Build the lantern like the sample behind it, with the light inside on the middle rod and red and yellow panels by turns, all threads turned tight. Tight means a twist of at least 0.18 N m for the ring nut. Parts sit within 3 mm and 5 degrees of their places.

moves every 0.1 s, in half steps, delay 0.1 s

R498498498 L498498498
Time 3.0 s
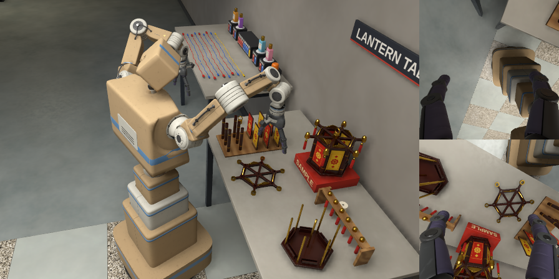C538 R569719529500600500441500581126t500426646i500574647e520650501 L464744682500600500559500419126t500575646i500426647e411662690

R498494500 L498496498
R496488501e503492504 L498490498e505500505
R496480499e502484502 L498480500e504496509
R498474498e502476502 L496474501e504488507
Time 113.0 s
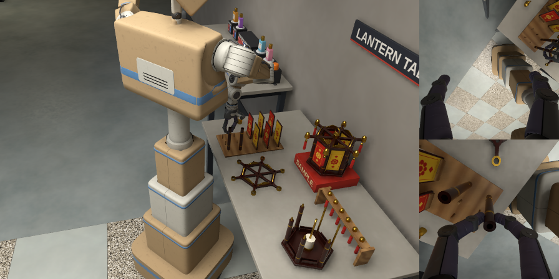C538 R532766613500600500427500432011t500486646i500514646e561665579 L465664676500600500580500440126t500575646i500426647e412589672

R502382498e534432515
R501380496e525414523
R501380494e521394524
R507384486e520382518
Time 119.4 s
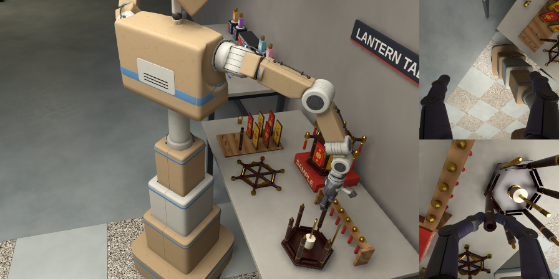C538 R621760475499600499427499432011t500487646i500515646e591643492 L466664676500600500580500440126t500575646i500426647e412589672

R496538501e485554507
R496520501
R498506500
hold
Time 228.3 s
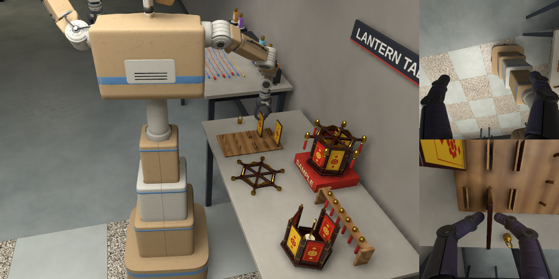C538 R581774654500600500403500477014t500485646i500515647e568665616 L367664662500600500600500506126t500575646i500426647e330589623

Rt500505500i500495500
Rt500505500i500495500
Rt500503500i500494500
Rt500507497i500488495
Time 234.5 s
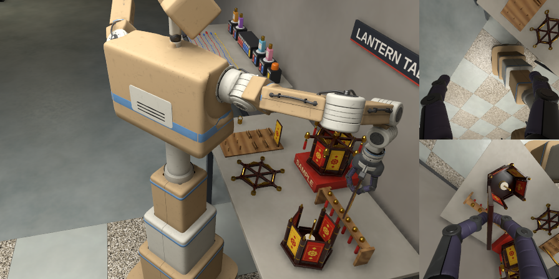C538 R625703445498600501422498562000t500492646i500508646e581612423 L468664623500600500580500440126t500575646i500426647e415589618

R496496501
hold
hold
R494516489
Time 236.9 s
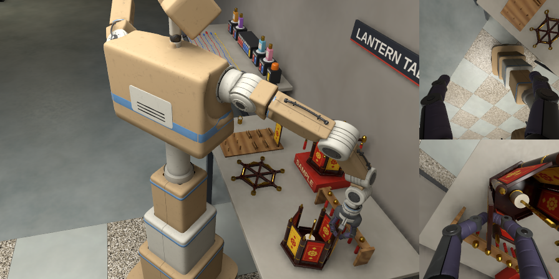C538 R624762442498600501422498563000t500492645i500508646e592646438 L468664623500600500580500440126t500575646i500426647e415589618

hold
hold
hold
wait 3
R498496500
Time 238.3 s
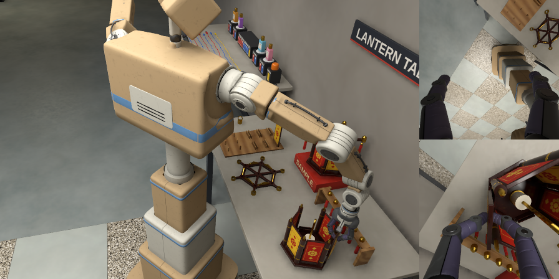C538 R623765443499600501422499563000t500492645i500508646e591648438 L468664623500600500580500440126t500575646i500426647e415589618

R487496507
R493496504500498502500
hold
hold
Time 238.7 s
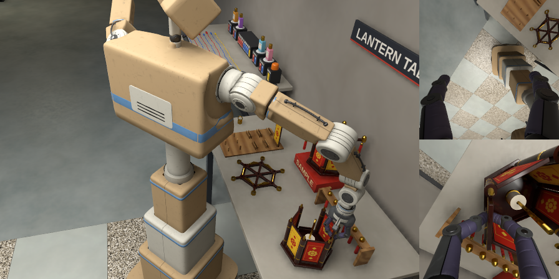C538 R621765445499600501422498562000t500492645i500508646e591648438 L468664623500600500580500440126t500575646i500426647e415589618

hold
R498498498
R498500498
R496504499
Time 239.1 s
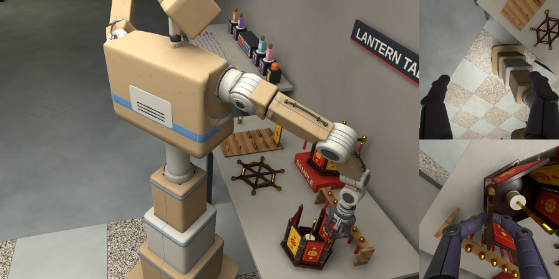C538 R622765445498600501422498562000t500492645i500508646e591648438 L468664623500600500580500440126t500575646i500426647e415589618

R496506499
R498508500
R498508500
R496508501
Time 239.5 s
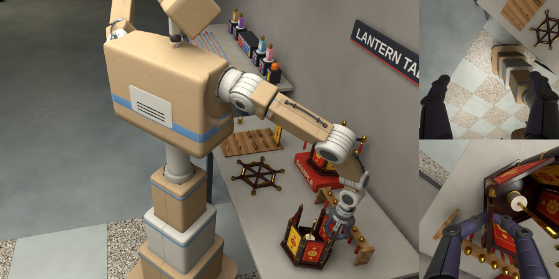C538 R622767445498600501422498562000t500492645i500508646e591650439 L468664623500600500580500440126t500575646i500426647e415589618

R496508499
R496508499
R498508498
R498508500
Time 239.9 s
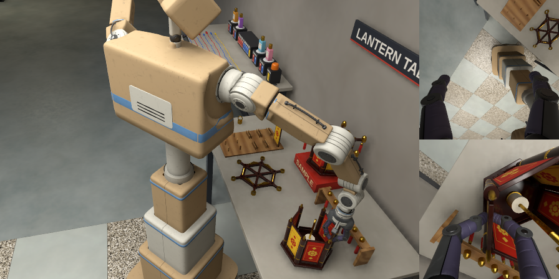C538 R621770445498600501422498562000t500492645i500508646e591652440 L468664623500600500580500440126t500575646i500426647e415589618

R498510500
R498508498
R496506499
hold
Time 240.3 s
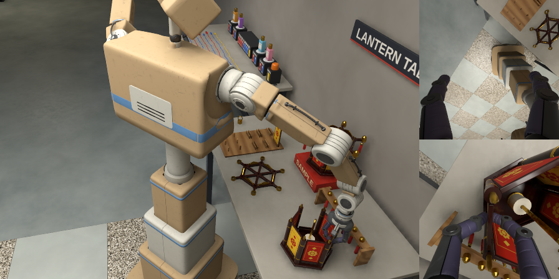C538 R621772445498600501422498562000t500492645i500508646e591655442 L468664623500600500580500440126t500575646i500426647e415589618

R498496500
R498496500
hold
hold
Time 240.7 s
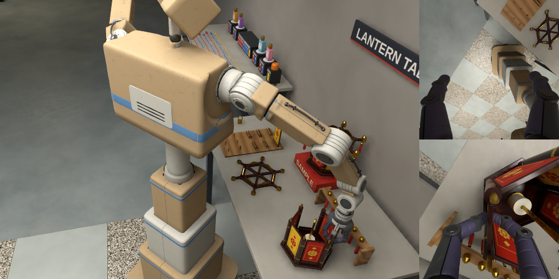C538 R621772445498600501422498562000t500492645i500508646e591655442 L468664623500600500580500440126t500575646i500426647e415589618

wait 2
Rt500516492i500477488
Rt500505498i500492497
Rt500499500i500501500
Rt500497500i500503500
Rt500495500i500504500
Rt500492500i500508500
Ri500506500
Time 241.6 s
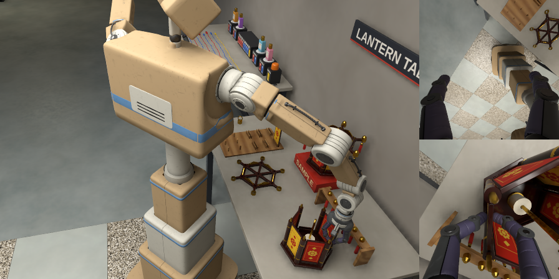C538 R621772445498600501422498562006t500489646i500511647e591655442 L468664623500600500580500440126t500575646i500426647e415589618

Rt500496500
Rt500499500
hold
R496492499
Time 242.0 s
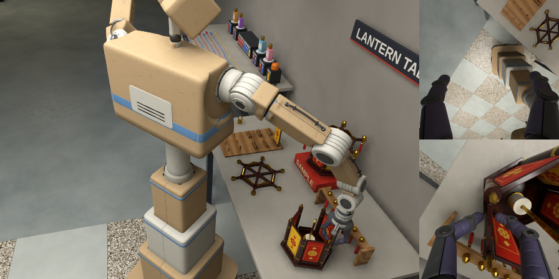C538 R621772445498600501422498562018t500482646i500517647e591655442 L468664623500600500580500440126t500575646i500426647e415589618

R496472499
R498446500t500497500i500503500
R500418500500494498500
R500398502500486498500t500497500
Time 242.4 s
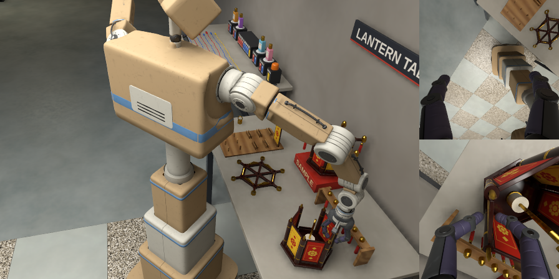C538 R621767445498600501422498562019t500482646i500518647e591650439 L468664623500600500580500440126t500575646i500426647e415589618

R506390509500476500500
R514388518500466500500
R519394523500462500500
R521400524500464500500
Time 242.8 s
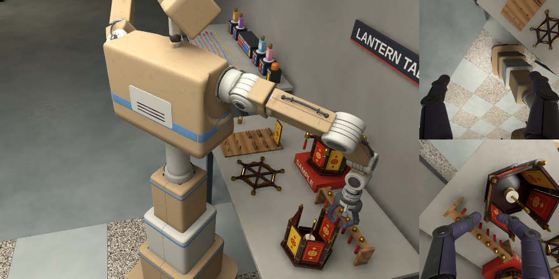C538 R624746447500600500413500549024t500479646i500520647e590633432 L468664623500600500580500440126t500575646i500426647e415589618

R519416521500470500500
R511440514500478500500
R506466507500486500500
R500486502
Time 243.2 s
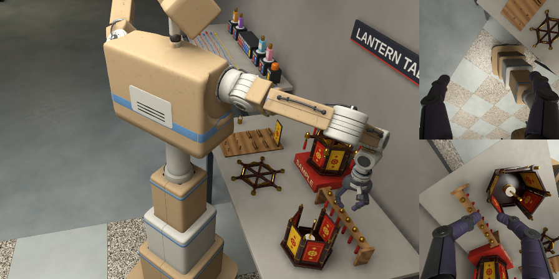C538 R628729451501600500404501529025t500479646i500520647e589626429 L468664623500600500580500440126t500575646i500426647e415589618

hold
hold
hold
hold
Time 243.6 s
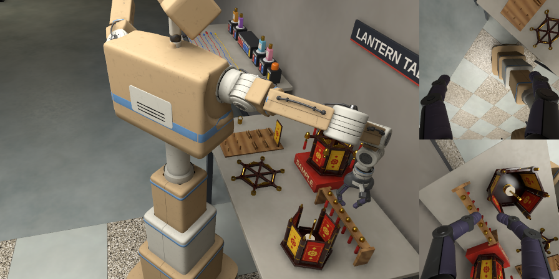C538 R628728451500600500404500526025t500479646i500520647e589626429 L468664623500600500580500440126t500575646i500426647e415589618

B501501501
B505504505
B511509510
B517515516
B522520521
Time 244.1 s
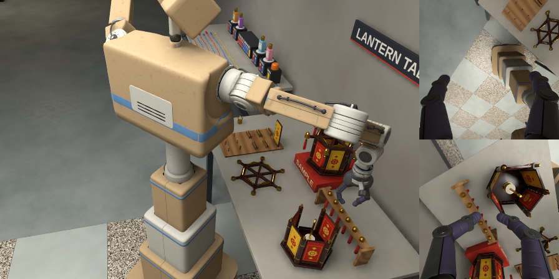C538 R629728455500600501403500525025t500479646i500520647e590626433 L466664624500600500581500441126t500575646i500426647e413589620

B527525526
B531529530
B536534535
B540537538
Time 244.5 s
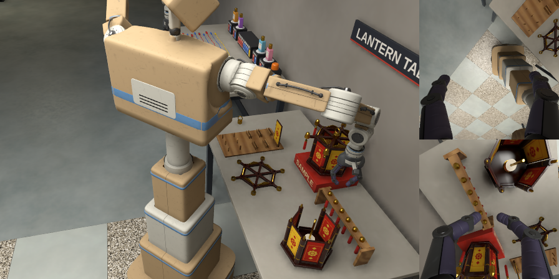C538 R631727482500600500402500518025t500479646i500520647e593626456 L457664639500600500585500447126t500575646i500426647e404589630

B543539541
B544540542
B546543545
B545543544
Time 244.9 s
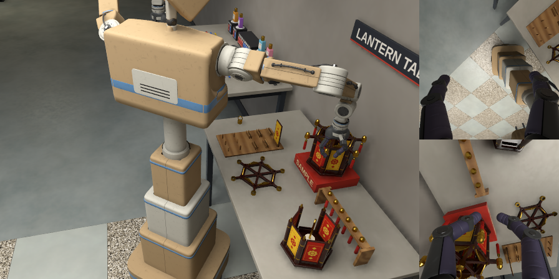C538 R630728524500600500400500507025t500479646i500520647e596626495 L439664660500600500590500457126t500575646i500426647e387589645

B545543544
B546543544
B544542543
B542540541
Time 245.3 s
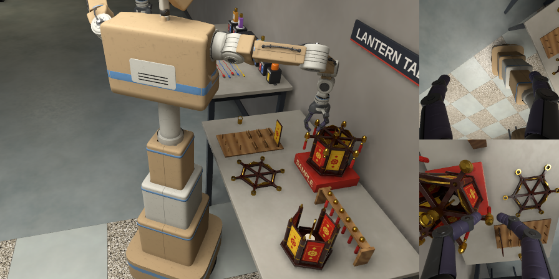C538 R624727570500600500400500494025t500479646i500520647e593626536 L417664680500600500595500469126t500575646i500426647e367589659

B538536538
B536532535
B532529530
B526524525
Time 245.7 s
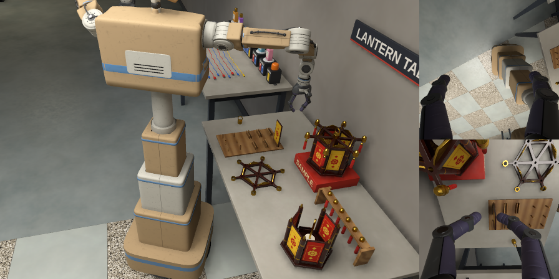C538 R613727610500600500402500483025t500479646i500520647e587626572 L395664696500600500598500480126t500575646i500426647e349589669

B521519520
B516515516
B511509510
B505504504
